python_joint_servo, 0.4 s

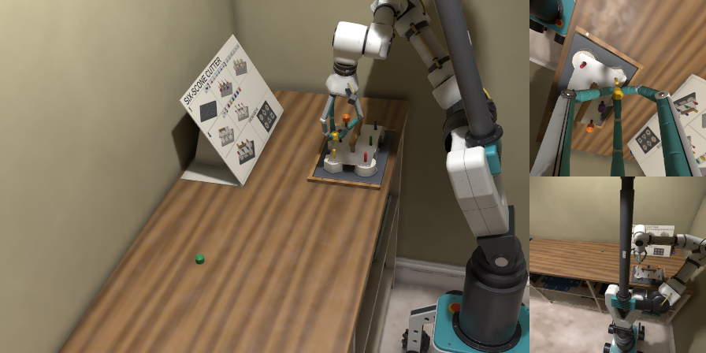R joints 153 37 -87 128 127 -95 92, 472 -72 124, 14 -5 -99, 99 -1 14, 17, tips 0 -16 199, 13 7 199, -13 8 199. Torso joints 123. Base. Camera 153 1371 1074, 28 -76 -59, -95 -29 -7
arm.servo_j([2.668, 0.653, -1.512, 2.235, 2.224, -1.659, 1.613])
arm.gripper.move(0.017)
arm.move_thumb(0.000, -0.016, 0.199)
arm.move_index(0.013, 0.007, 0.199)
arm.move_middle(-0.013, 0.008, 0.199)
torso.move(0.123)
base.move(0.000, 0.000, 0.000)

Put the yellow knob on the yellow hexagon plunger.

arm.servo_j([2.664, 0.653, -1.514, 2.240, 2.219, -1.655, 1.616])
arm.gripper.move(0.002)
arm.move_thumb(0.000, -0.008, 0.197)
arm.move_index(0.001, 0.002, 0.195)
arm.move_middle(-0.002, 0.002, 0.195)
